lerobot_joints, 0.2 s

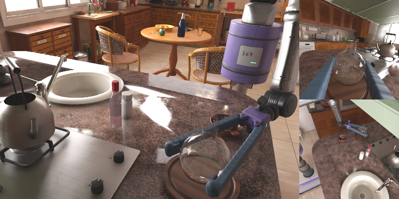R joints -7 79 86 47 -65 -11, 1070 -146 88, 78 -57 -24, -59 -81 0, 149. Torso joints 382. Camera 1575 -100 551, -84 -29 -46, -35 94 5
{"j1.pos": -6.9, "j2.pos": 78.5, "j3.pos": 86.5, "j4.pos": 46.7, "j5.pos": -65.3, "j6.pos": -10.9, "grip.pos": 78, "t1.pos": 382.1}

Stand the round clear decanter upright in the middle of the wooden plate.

{"j1.pos": -6.9, "j2.pos": 78.1, "j3.pos": 86.7, "j4.pos": 46.8, "j5.pos": -64.8, "j6.pos": -11.0, "grip.pos": 74, "t1.pos": 382.2}
